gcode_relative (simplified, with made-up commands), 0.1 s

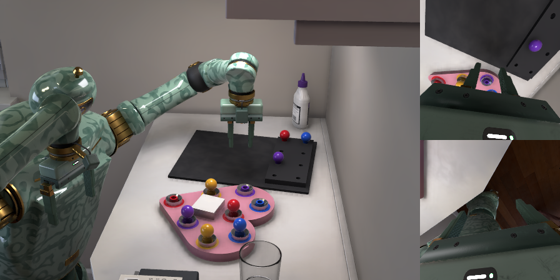R 369 -184 160, 0 0 -100, 0 -100 0, 110. L 537 315 122, 0 0 -100, 90 44 0, 41. Base. Camera 1093 -946 808, -41 80 -44, 89 46 -1

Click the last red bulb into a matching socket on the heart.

T2 G91 G1 X3.1 Y23.7 Z-0.1 A0.1 B0.0 C-1.5 S43.9
